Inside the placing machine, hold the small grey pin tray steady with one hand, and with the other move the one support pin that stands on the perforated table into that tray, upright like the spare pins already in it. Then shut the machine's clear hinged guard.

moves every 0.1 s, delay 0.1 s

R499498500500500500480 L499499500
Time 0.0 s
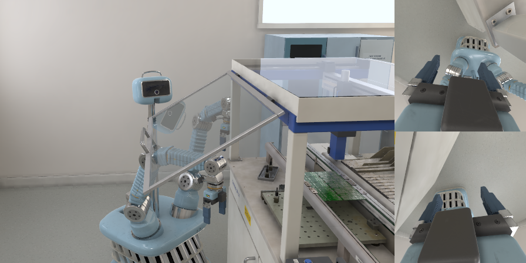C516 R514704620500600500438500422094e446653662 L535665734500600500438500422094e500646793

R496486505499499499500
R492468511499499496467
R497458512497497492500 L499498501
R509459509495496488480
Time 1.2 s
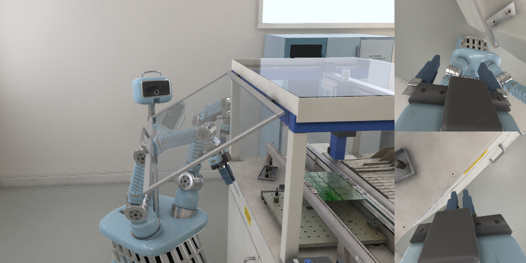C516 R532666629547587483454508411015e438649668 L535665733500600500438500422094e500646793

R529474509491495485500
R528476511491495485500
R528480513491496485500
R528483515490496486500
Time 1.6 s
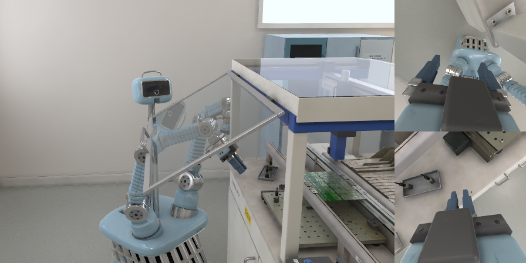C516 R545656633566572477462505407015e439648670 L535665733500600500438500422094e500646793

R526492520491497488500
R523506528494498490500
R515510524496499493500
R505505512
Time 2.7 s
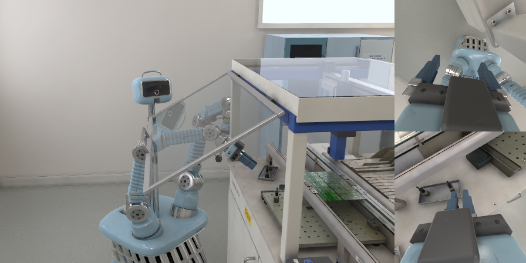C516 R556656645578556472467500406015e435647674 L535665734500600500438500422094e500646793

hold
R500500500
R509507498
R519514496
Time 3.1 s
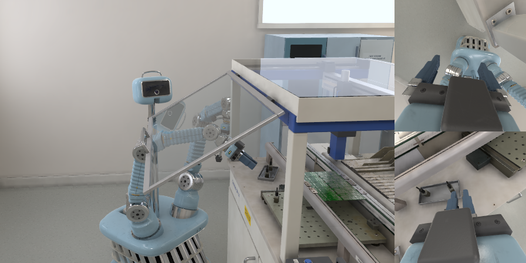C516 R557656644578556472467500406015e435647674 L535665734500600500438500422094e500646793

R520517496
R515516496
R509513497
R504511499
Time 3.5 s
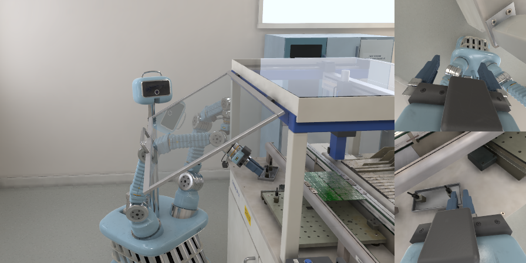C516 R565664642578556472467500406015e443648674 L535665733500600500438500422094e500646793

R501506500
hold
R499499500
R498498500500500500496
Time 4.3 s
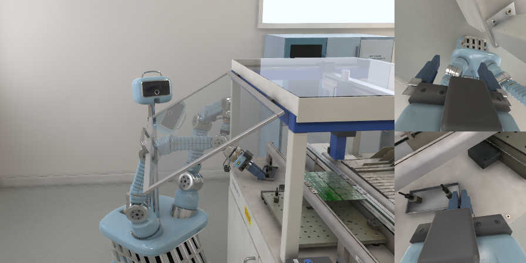C516 R566666642578556472467500406007e443648674 L535665734500600500438500422094e500646793

R499498501500500500497
hold
hold
hold
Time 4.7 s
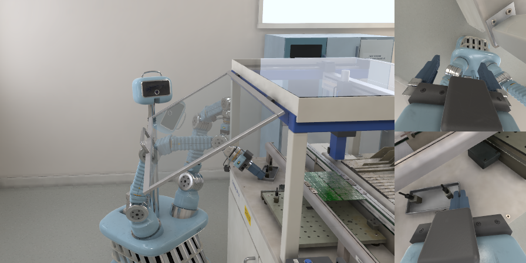C516 R566666642578556472467500406004e443648674 L535665734500600500438500422094e500646793

hold
R499498500500500500506
hold
R499498500500499500500
R499498499500497500500
R498498498500495500500
R497498497500493500500
R496498497500491500500
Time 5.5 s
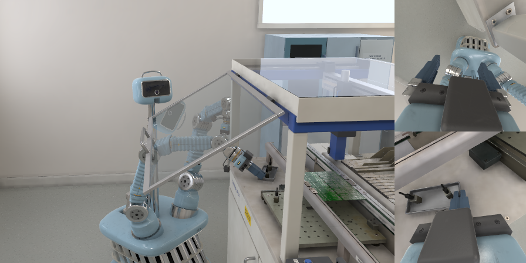C516 R566666641579556477472500404004e442649671 L535665734500600500438500422094e500646793

R496498496500490499500
R497498496500490499500
R498498497500491500500
R498498498500493500500
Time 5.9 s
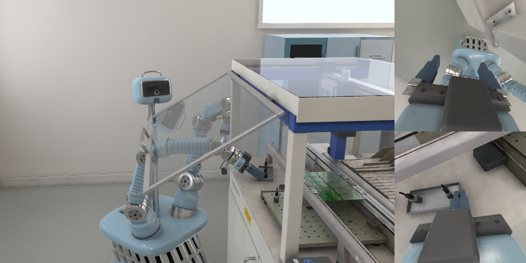C516 R565666640582556489486500401004e441650666 L535665733500600500438500422094e500646793

R498498499500495500500
R498498500500497500500
hold
hold
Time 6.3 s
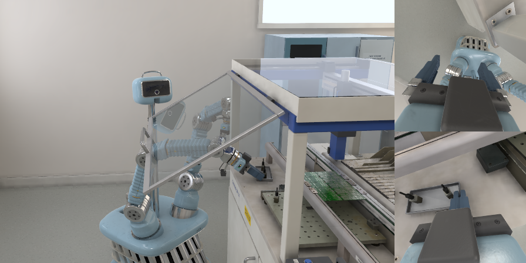C516 R564666639583556494493500400004e441651665 L535665733500600500438500422094e500646793

R499498500500500499511
hold
R499499500500500500500
hold
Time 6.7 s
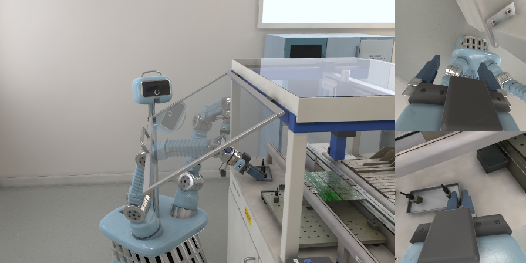C516 R564666639583555494493500400015e440651665 L535665733500600500438500422094e500646793

R499497500 L496499499500500500484
R495490501 L480503491500500499500
R490482501 L463508481500499498474
R479476500 L461510474499497494500
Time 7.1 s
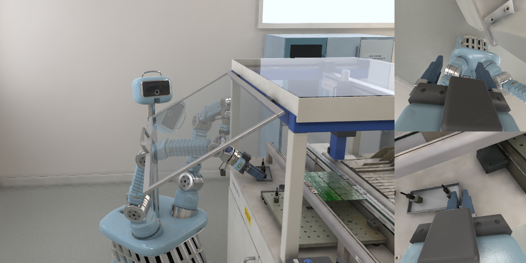C516 R563664639583556494493500400015e439650665 L529667730501600500438501422071e498646794

R473476495499502499507 L471510472498495490486
R482483476498505496500 L483508473498493487500
R497491456498508492506 L494506475497492485489
R504495447498510491500 L499504475496492485500
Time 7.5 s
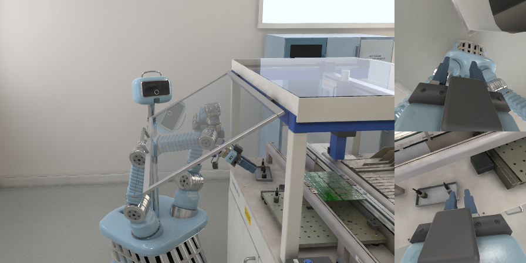C516 R555656635584553490489499401022e434649665 L519671720514599500444508417050e499646792

R503493447497510490503 L499502477496493485488
R502493447496510490500 L501500477495493485500
R502493447497510490500 L502499476495493484489
R500491447497509489500 L504497477495493484500
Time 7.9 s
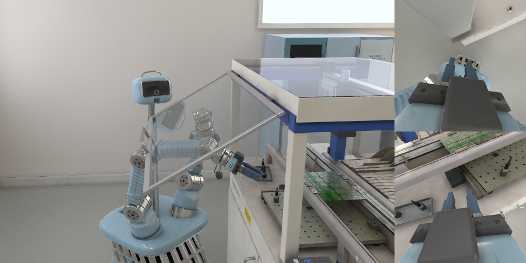C516 R557654609589539474473498404030e438652659 L520673708540592497459515410020e506646783

R499492447496509489500 L505495477494493485500
R497491447496510489500 L507493477493493485500
R497490453497509490500 L509491478493493485500
R497493471498506493500 L511488478493494485500
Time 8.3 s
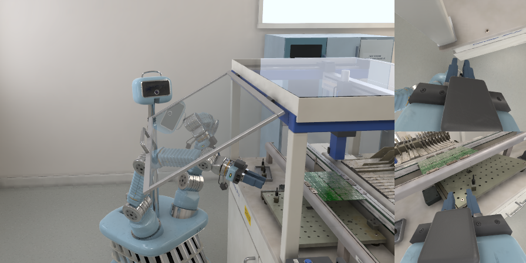C516 R557651585589523461460499408030e442657652 L523671698560580496473516405016e509647772

R499497491 L513486479493494484500
L515484481493495484500e498501482
L518482481492495484500e495500486
L521480482492495485500e495500488
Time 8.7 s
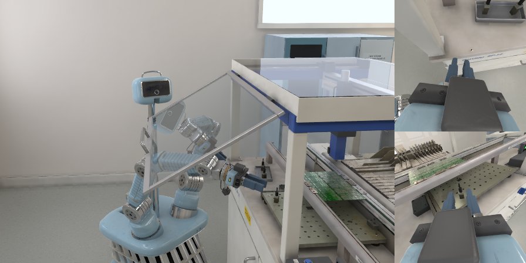C516 R557650580588519457457500410030e443658652 L529665688577563495484511402016e509647764

L525478483492496485500
L532478483492497486500
L539481483493498488500
L546486486496498493500
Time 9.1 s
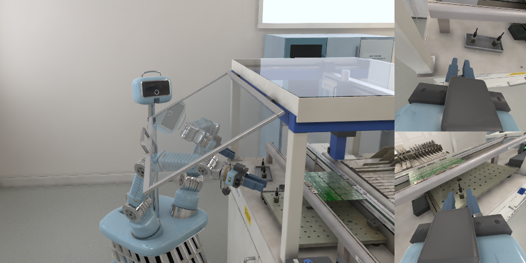C516 R557650580588519457456500410030e443658652 L539657681588547494491503400016e509648760

R499498501 L547491489
L531495495
hold
hold
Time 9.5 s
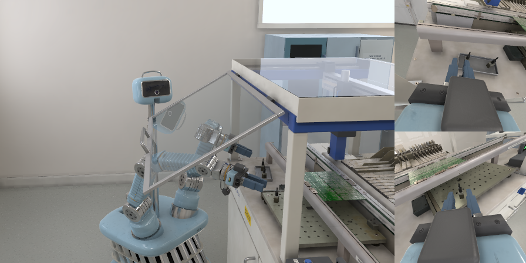C516 R557650580588519457456500410030e442658652 L557653676591541494493500400016e513650757

hold
hold
L500499501
R501498502
L500498502
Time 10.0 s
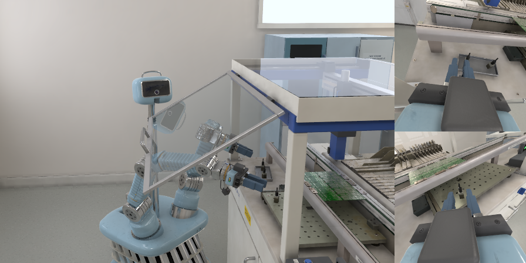C516 R557650580588519457456500410030e442658652 L557653676591541494493500400016e513649757

hold
hold
hold
R511502496 L508506500
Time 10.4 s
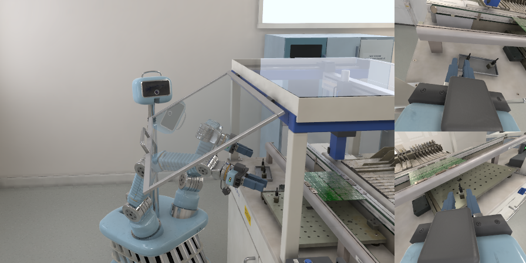C516 R557650580588519457457500410030e443658652 L557653677591541494493500400016e513649757

R521505490 L516514500
R523507490 L520518500
R517502492 L517516500
R515500494 L512513501
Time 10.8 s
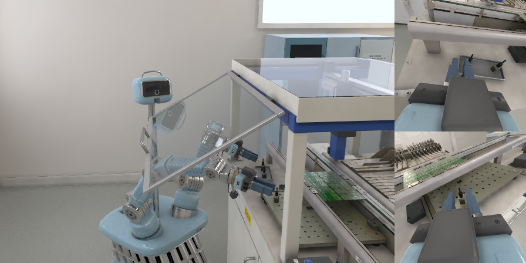C516 R566652576588519457457500410030e453664648 L565660676591541494493500400016e515650759

R512501495 L507511500
R507500497 L504510501
L503508501
L501504501
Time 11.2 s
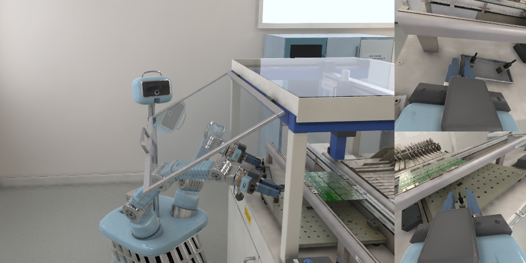C516 R570653574588519457456500410030e458668647 L567665676591541494493500400016e516650759

R499498502
hold
R499498501500500500496 L500498501500501500496
hold
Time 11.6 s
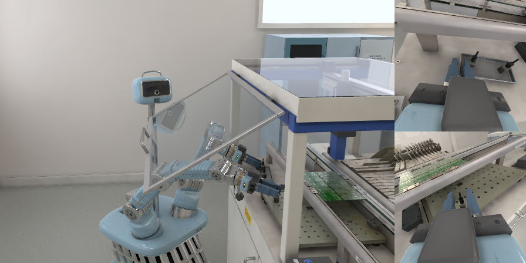C516 R569653575588519457456500410026e458668647 L567666676591541493493500400012e516650760

R500498501500500500496 L499499501500500500497
L499499501
R499499501500500500496 L500498501500500500497
R499498501 L500498501
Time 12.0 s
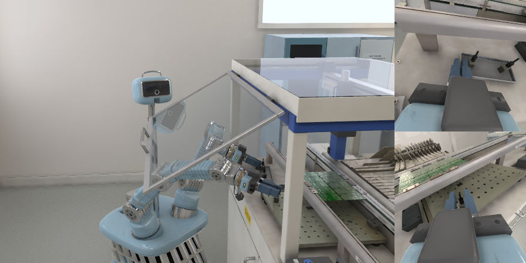C516 R570653574588519457456500410018e459668647 L567666676591541493493501400004e516650760

R499498501500500500496
hold
R499498501500500500496
hold
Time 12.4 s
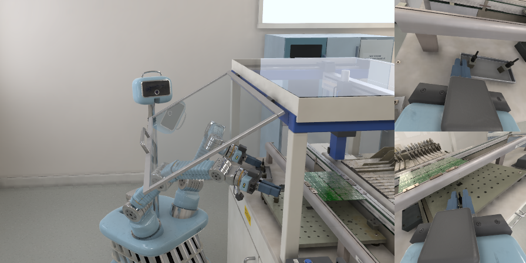C516 R569653574588519457456500410010e458668647 L567666676591541493492501400004e516650760

R500498501500500500497
hold
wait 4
L499498500
hold
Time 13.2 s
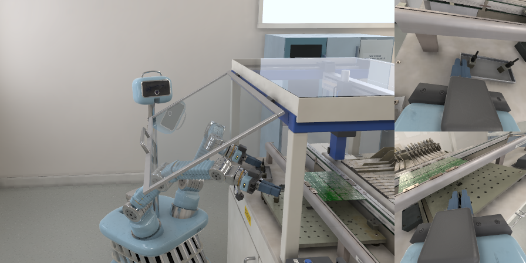C516 R570653574588519457456500410010e459668647 L567666676591541493492501400004e516650760

hold
hold
R496490503
R492482507500499500500
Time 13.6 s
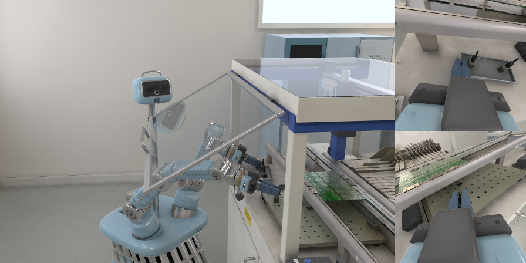C516 R569652575588519457457500410010e459668647 L567666676591541493493501400004e516650760

R483484521500494500500
R476491537500489500500
R472494548500486500500
R475497553500485501500
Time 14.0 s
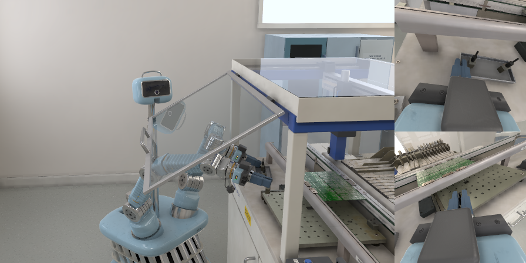C516 R560648588593519470469500405010e442659650 L567666676591541493493501400004e516650760

R480498556500484501500
R485499559500483501500
R491500560500482501500
R497501561500482501500
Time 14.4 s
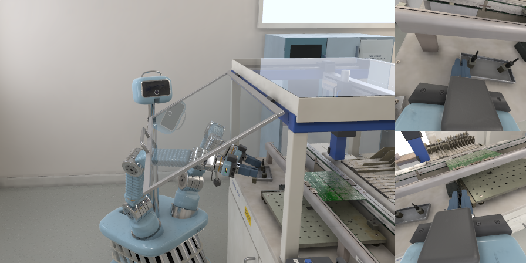C516 R553648612598520493493500400010e427653654 L567666676591541493493501400004e516650760

R505502560500483500500 L500498501
R511502560500483500500
R516504557500484500500e509501500
R519504556501484499500e515502498
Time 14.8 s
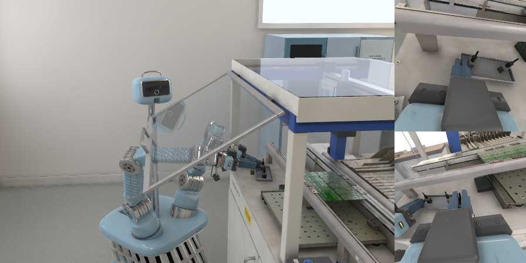C516 R556649634597520514514500401010e425653655 L567666676591541493492501400004e516650760

R522504554501485499500
R523504549500487499500 L499498501
R515501531500492499500
R504499511500497500500
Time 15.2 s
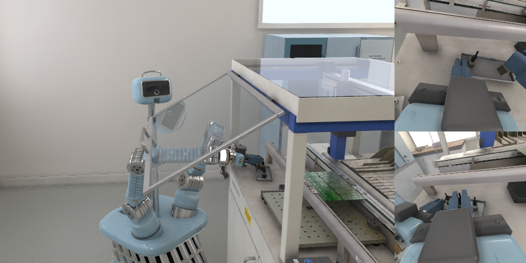C516 R565652657592519533534500406010e434654654 L567666676591541493492501400004e516650759

hold
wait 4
R499498500
hold
hold
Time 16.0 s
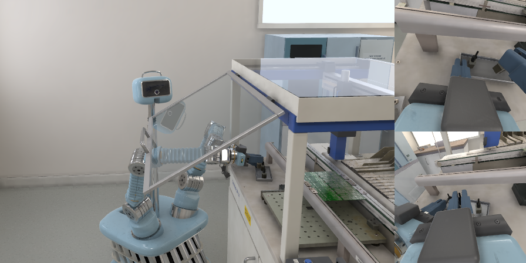C516 R565651657592519534535500406010e434654654 L567666676591541493492501400004e516650760

hold
R504507502
R508514504
R507516503
R503513502
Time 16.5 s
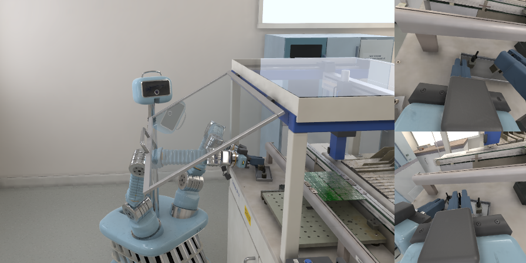C516 R567656658592519534535500406010e435655652 L567666676591541493492501400004e516650760

R501509502
R500505501
hold
hold
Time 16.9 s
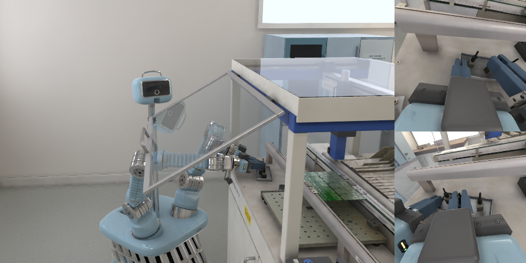C516 R568659658592519534534500406010e435656651 L567666676591541493492501400004e516650760

R499500501500500500515
hold
hold
hold
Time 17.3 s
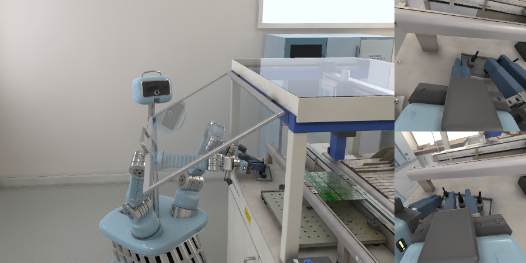C516 R568660658592519534534500406025e435656651 L567666676591541493492501400004e516650760

R498498500
R491497498
R482495495
R474490492
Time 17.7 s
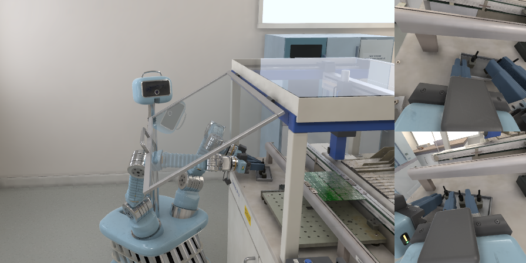C516 R564659656592519534534500406025e431655652 L567666676591541493492501400004e516650760

R471488490
R481491494
hold
hold
